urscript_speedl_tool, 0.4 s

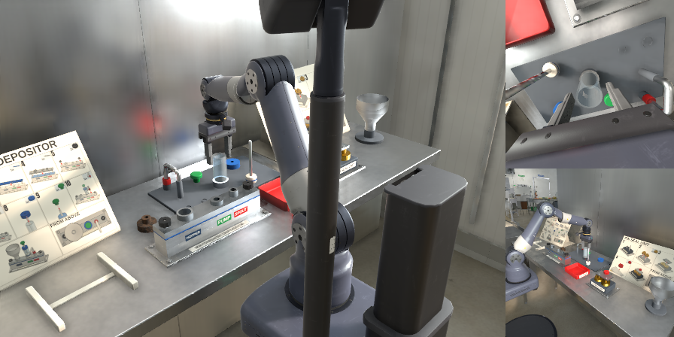R -121 636 1353, 0 100 0, -74 0 -67, 63. Base. Camera 1647, -1 45 89, 100 2 0

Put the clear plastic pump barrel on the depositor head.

speedl(in_tool([0.001, 0.000, 0.007, 0.01, -0.01, 0.00]), a=5)
rq_move(110)
set_base([0.000, 0.000, 0.000])
